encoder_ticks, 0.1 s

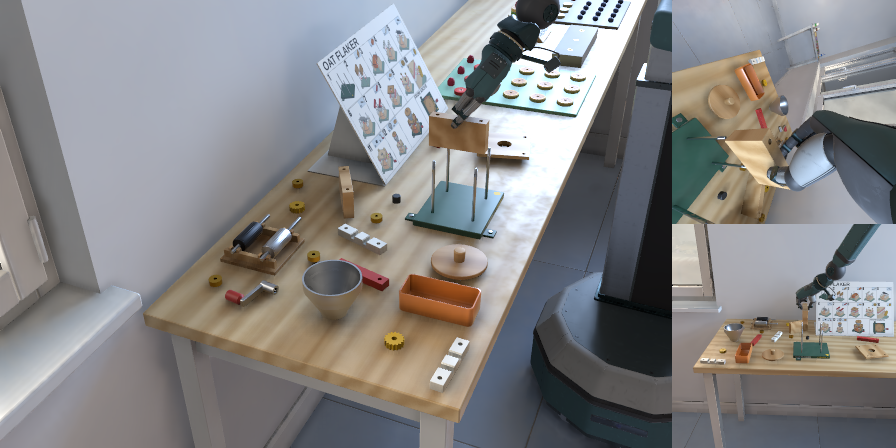R joints 37 37 111 -15 -45, 532 -373 225, -2 -51 -86, 100 -5 1, 8, tips 16 30 124, 16 61 126, 6 45 63. Torso joints 756. Base. Camera 1783 41 849, -73 -40 -54, -46 89 -5
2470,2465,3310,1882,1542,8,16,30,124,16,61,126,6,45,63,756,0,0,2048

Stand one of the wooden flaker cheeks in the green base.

2470,2471,3307,1879,1542,0,17,45,120,18,45,120,6,45,63,756,0,0,2048
